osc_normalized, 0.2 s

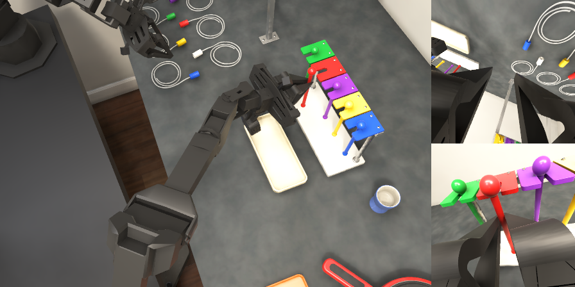R 650 -101 146, 95 1 -31, 1 -100 0, 7. L 413 119 178, 51 -19 -84, 7 98 -19, 31. Camera 311 -457 831, 13 42 -90, 89 -44 -8

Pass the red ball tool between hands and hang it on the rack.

[0.045, -0.011, 0.006, -0.002, 0.007, 0.008, 1.00, 0.000, 0.000, 0.000, 0.000, 0.000, 0.000, 0.08]
